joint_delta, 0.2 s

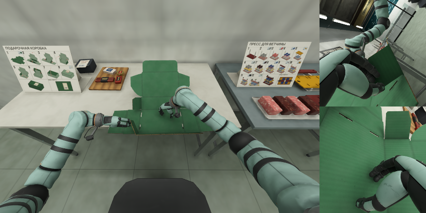R joints 49 25 -37 91 78 -93 19, 503 -43 819, -7 -13 -99, 50 86 -15, 47, tips 12 11 105, 18 71 105, 4 70 105. L joints 14 36 -5 102 131 -85 -57, 416 167 857, 18 -59 -78, 4 80 -60, 11, tips 13 -27 104, 18 -51 105, 3 -51 105. Torso joints 228. Base. Head 0 43. Camera 145 -2 1347, 63 0 -78, 0 -100 0

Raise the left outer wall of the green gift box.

R502493492480492500496510t500500500i500516498m500503501 L378452612520537464302501t499501500i500500500 B500500500
